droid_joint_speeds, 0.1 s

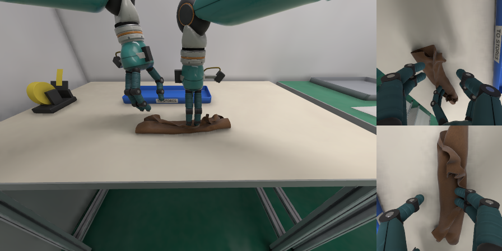R joints 95 27 -82 68 88 -77 -123, 539 -10 28, 1 1 -100, -100 -7 -1, 60, tips 0 -39 146, 12 38 146, -12 38 147. L joints 85 43 -65 75 -88 85 22, 543 107 74, -10 -18 -98, 90 -43 -1, 61, tips 0 43 146, 12 -35 147, -12 -34 147. Torso joints 460. Base. Head 0 34. Camera 195 0 224, 83 0 -56, 0 -100 0

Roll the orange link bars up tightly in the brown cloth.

[0.00, 0.00, 0.00, 0.00, 0.00, 0.00, 0.00, 0.52, 0.000, 0.000, 0.000, 0.000, 0.000, 0.000, 0.000, 0.000, 0.000, -0.04, 0.08, 0.08, 0.01, 0.04, -0.07, -0.72, 0.67, 0.000, -0.054, 0.000, 0.000, 0.034, 0.000, 0.000, 0.024, 0.001, 0.000, 0.000, 0.000, 0.00, 0.00, 0.00]
